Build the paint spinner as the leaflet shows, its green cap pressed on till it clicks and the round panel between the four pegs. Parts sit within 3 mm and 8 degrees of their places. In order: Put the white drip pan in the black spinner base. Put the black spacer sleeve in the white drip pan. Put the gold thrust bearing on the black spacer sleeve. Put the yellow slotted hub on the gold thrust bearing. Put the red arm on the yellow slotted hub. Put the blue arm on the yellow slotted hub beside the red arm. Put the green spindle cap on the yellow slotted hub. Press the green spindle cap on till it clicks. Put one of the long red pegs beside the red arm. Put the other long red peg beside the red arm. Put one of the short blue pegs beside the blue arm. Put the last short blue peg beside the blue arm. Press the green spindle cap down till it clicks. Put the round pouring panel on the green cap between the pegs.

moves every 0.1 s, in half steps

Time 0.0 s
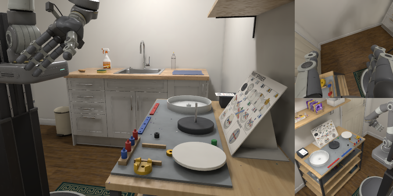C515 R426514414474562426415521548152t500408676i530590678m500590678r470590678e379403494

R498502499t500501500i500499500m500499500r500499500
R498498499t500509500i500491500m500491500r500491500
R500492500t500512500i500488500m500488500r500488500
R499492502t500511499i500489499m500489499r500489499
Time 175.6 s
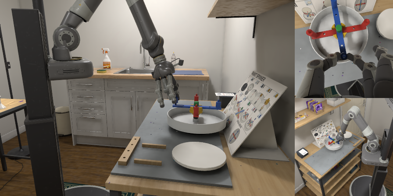C515 R531567501536591479454498411014t500480675i530595676m500517677r470595676e457420539

R497508501499500497500
R496508503
R494508503498500495500
R494508503
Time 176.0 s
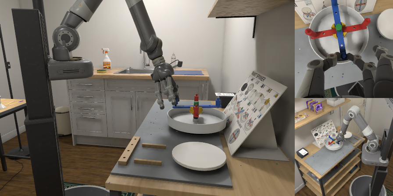C515 R531569501539590478454498411014t500480675i530595676m500517677r470595676e458420537

R496504503499500497500
hold
hold
R497506501499500497500
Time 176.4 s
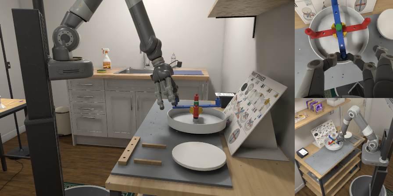C515 R531569501540589478454498411014t500480675i530595676m500517677r470595676e459420536

R496512500498500495500
R496516500498500495500
R495518502498500495500
R494518503499500493500
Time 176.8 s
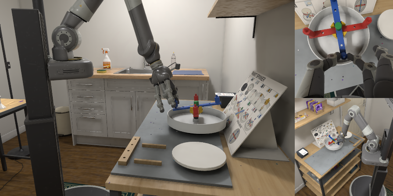C515 R531572501544587477454499411014t500480675i530595676m500517677r470595676e460421532

R495518504499500493500
R496520503498500495500
R495520502498500495500
R496516503
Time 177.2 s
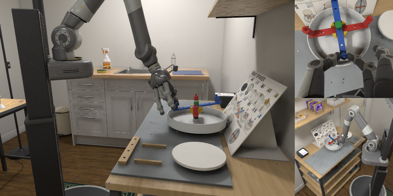C515 R531574501548584476454500411014t500480675i530595676m500517677r470595676e463423528

hold
hold
R497504501502500505500
R497498501503500511500
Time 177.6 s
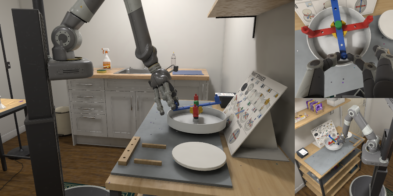C515 R531574501547585476454500411014t500480675i530595676m500517677r470595676e463423528

R500488500503500515500
R503480499504500518500
R503478502503500515500
R503484504503500511500t500515494m500475488
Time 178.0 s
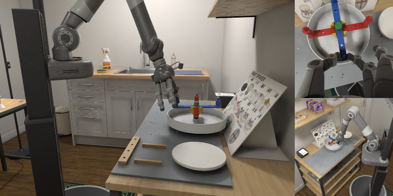C515 R531570501536591479455497411014t500480675i530595676m500517677r470595676e460421537

R499492502t500505498m500491497
Rt500499500m500501500
Rt500498500m500502500
Rt500497500m500503500
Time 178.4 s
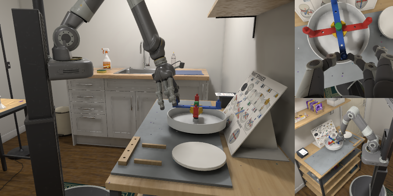C515 R532570501535592480455497411019t500478675i530595676m500520678r470595676e460421539

Rt500496500m500503500
Rt500493500i500514493m500506500r500514493
Rt500495500i500520489r500520489
Rt500496501i500522486r500522486
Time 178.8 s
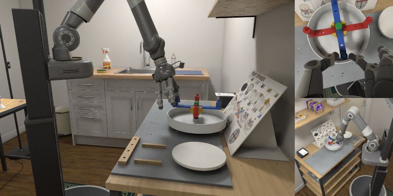C515 R532570501535591479455497411029t500473675i530606671m500525678r470606671e460421539

Ri500516489r500515489
R499498502t500503500i500512490m500497500r500512491
R499488502t500503499i500506495m500495499r500506495
R497472501t500510497i500498502m500485495r500498501
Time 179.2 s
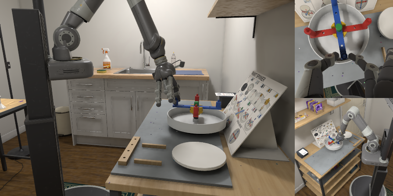C515 R532568501535591479455497411026t500473675i530623658m500523677r470623658e459421539

R500450500500502500500t500502500i500501499m500497500r500501499
R507436499502508501500t500508498i500497503m500489497r500498502
R524454497506518506500t500498502i500502498m500506503r500504497
R541484493510526508500i500504496
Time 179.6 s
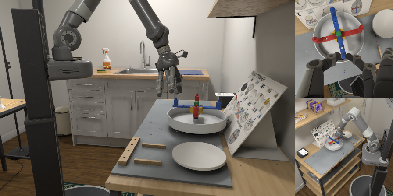C515 R535557500531593480446499416016t500478675i530621660m500517677r470623658e454419548

R550506489511530509500
R549516486510530510500i500504496
R546518487511530509500t500499500i500503497
R544516490511532509500
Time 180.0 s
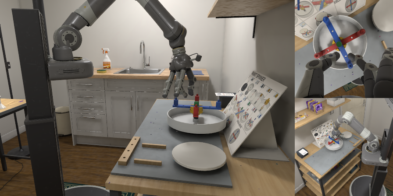C515 R547560497519597482428502431023t500476676i530621661m500522678r470624657e466430553

R543516489510530508500
R540516490510526506500i500503497
R529512493509518505500
R515506494505512503500
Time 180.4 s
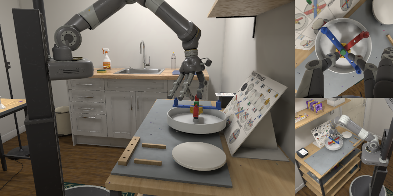C515 R555563495511598486417501445023t500475676i530619662m500522678r470624657e476441553

R504502500i500503497
hold
Ri500503497
Ri500503497
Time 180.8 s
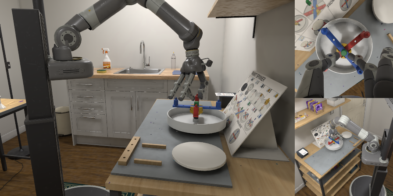C515 R555563495510599487416502446023t500475676i530617663m500522678r470624657e477442553

Ri500503497
hold
R495502502i500505496
R496506500498500499500i500506495
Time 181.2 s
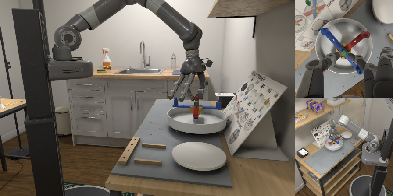C515 R555564495511598486416502446023t500475676i530617664m500522678r470625657e477442552

R496506500t500505500i500509492m500495500
hold
Rt500505500m500495500
Rt500505500m500495500
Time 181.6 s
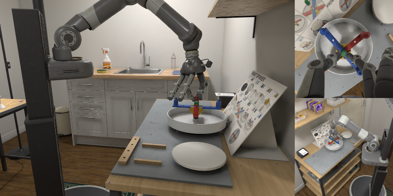C515 R555564495511598486416502446015t500479676i530620661m500518678r470624657e477442553

Rt500505500m500495500
Rt500505500m500495500
Rt500505500m500495500
Rt500505500m500495500
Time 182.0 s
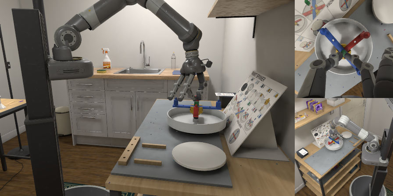C515 R555564495511598486416502446002t500486676i530621661m500511678r470624657e477442553

R497500501t500505500m500494500
Rt500505500m500496500
R497504501t500506497i500503497m500489495r500498501
R497508501t500510496i500497503m500484493r500493506
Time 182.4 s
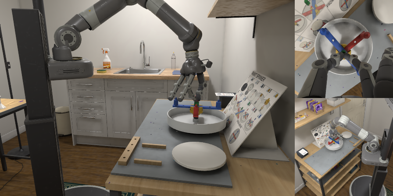C515 R555565495511598486416502446000t500489676i530620661m500508678r470623658e477442553

R497512501t500504498i500491507m500493497r500493506
R496516503t500503499i500494505m500495498r500492506
R496520503i500498502r500492506
R496526503t500503499m500496499
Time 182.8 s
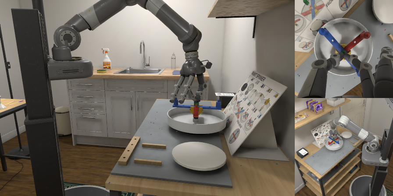C515 R555566495511598486416502446000t500489676i530614666m500507677r470613666e478443552

R498530503t500502499i500502499r500495503
R498534503t500507497i500503498m500490497r500498501
R498534503t500517492i500502498m500477489r500498501
R500534504t500526486i500498501m500465479r500496503
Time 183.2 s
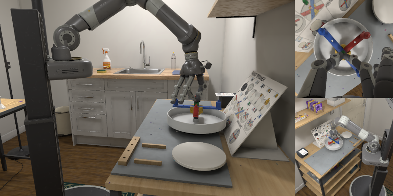C515 R555566494512598486416502446000t500488676i530615665m500506675r470610668e478443552

Rt500527485i500494504m500463478r500492505
Rt500528485i500492505r500492505
Ri500492505r500493504
Rt500527486i500492505r500494503
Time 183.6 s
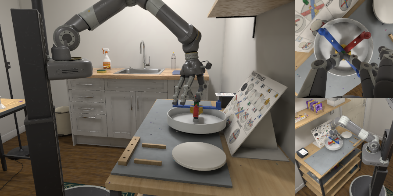C515 R555566494512598486416502446000t500488675i530607670m500505675r470601674e478444552

Ri500492505
R497528505t500524488i500496502m500468482r500500499
R497522505t500511494i500508495m500485493r500512493
R497506505t500496499i500516490m500506501r500519488
